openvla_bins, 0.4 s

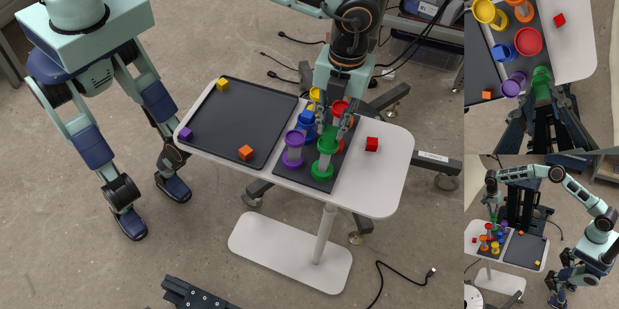R 210 -58 838, 6 61 79, 90 31 -31, 26. Base. Camera 1519, -6 -61 -79

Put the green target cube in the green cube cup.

129 135 137 128 128 128 0 128 128 128
